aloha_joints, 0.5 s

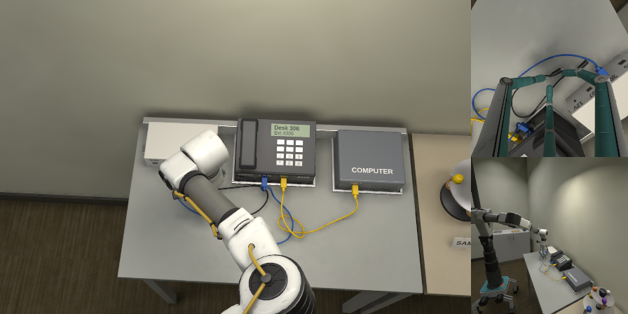R joints 92 29 -118 86 95 -60 27, 635 -142 45, 0 7 -100, 88 47 4, 33, tips 0 -16 200, 33 19 199, -13 8 200. Torso joints 420. Base. Camera 267 -347 1248, 38 12 -92, 29 -96 -1
[1.599, 0.514, -2.054, 1.506, 1.661, -1.039, 0.465, 0.19, 0.000, -0.016, 0.200, 0.033, 0.019, 0.199, -0.013, 0.008, 0.200, 0.420, 0.000, 0.000, 0.000]

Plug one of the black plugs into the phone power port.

[1.563, 0.483, -2.072, 1.466, 1.651, -1.003, 0.463, 0.19, 0.000, -0.016, 0.200, 0.033, 0.019, 0.199, -0.013, 0.008, 0.200, 0.420, 0.000, 0.000, 0.000]
